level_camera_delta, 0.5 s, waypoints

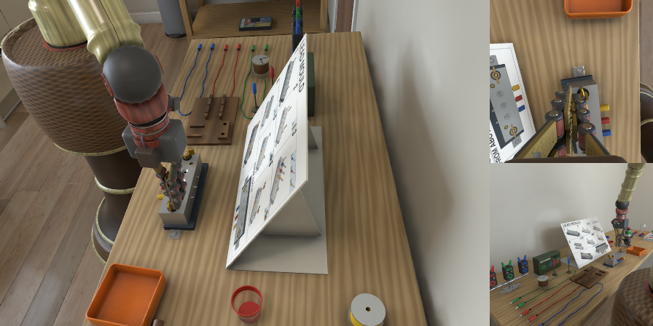R -194 570 486, -1 100 1, -98 -1 21, 0. Camera 672, -7 71 70, 99 10 0

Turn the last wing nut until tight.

R501510499500500500501
